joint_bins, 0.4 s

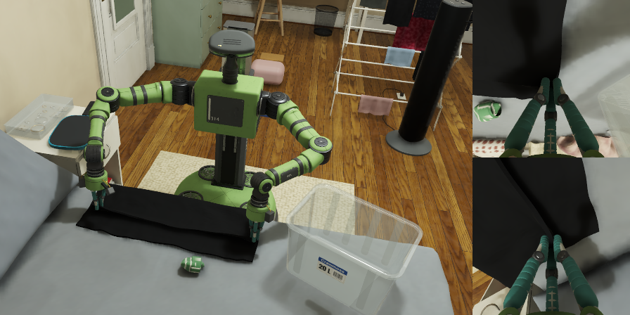R joints 96 62 -113 81 -87 65 -71, 532 -412 43, 14 0 -99, 99 0 14, 10. L joints 81 44 -91 93 74 -75 81, 554 213 44, 21 1 -98, -50 86 -10, 8. Torso joints 375. Camera 1692 280 1222, -80 -11 -58, -18 98 6

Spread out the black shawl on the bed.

121 110 131 99 137 128 116 15 132 117 123 103 135 134 114 13 127
